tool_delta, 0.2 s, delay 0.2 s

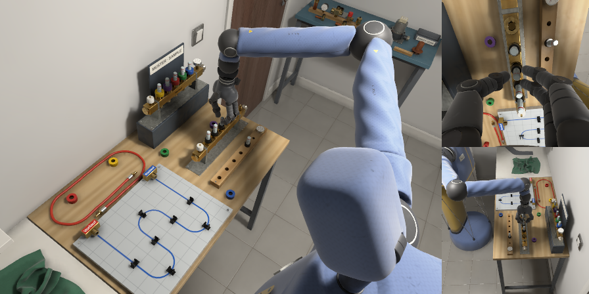R 94 947 1009, 1 100 0, 72 0 -69, 21, tips 0 -22 176, 15 22 178, -15 21 178. Camera 1118, 7 75 66, 100 -9 0

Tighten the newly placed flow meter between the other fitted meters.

R498499499500500412501t500500500i500500500m500501500
